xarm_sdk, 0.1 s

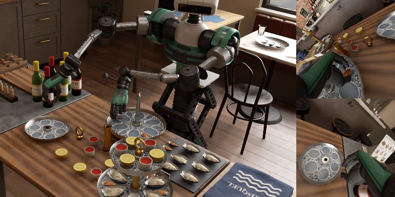R 659 -370 137, -1 0 -100, 87 -50 -1, 16, tips 15 31 124, 24 62 125, 7 62 125, -10 40 66, -21 39 60. L 495 -98 97, 5 3 -100, -88 -46 -6, 22, tips 14 -26 124, 24 -64 125, 7 -63 125, -10 -41 61, -22 -40 55. Base. Camera 1738 945 1061, -73 -50 -46, -60 79 9
right.set_servo_cartesian([658.7, -370.3, 137.4, -179.4, 0.3, 60.3])
right.set_gripper_position(142)
right.move_thumb(14.8, 31.4, 124.4)
right.move_index(23.6, 62.4, 125.3)
right.move_middle(6.8, 62.4, 125.4)
right.move_ring(-9.6, 39.8, 65.8)
right.move_little(-21.1, 38.9, 59.7)
left.set_servo_cartesian([495.1, -97.8, 97.3, -176.8, 0.0, -62.3])
left.set_gripper_position(197)
left.move_thumb(14.5, -26.1, 124.4)
left.move_index(23.9, -63.6, 124.7)
left.move_middle(6.7, -63.1, 125.4)
left.move_ring(-10.3, -41.3, 60.9)
left.move_little(-21.8, -40.5, 55.2)
base.move(0.0, 0.0, 0.0)

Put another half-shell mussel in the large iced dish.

right.set_servo_cartesian([658.6, -369.9, 137.4, -179.4, 0.3, 60.3])
right.set_gripper_position(143)
right.move_thumb(15.1, 31.4, 124.4)
right.move_index(24.5, 62.5, 125.2)
right.move_middle(6.8, 62.1, 125.4)
right.move_ring(-9.7, 40.0, 65.5)
right.move_little(-21.3, 39.4, 59.3)
left.set_servo_cartesian([496.0, -98.6, 86.9, -176.8, 0.0, -64.3])
left.set_gripper_position(64)
left.move_thumb(14.3, -32.2, 123.3)
left.move_index(23.7, -61.7, 124.2)
left.move_middle(6.5, -59.3, 124.0)
left.move_ring(-10.4, -41.4, 60.8)
left.move_little(-21.5, -40.4, 55.1)
base.move(0.0, -0.1, 0.0)
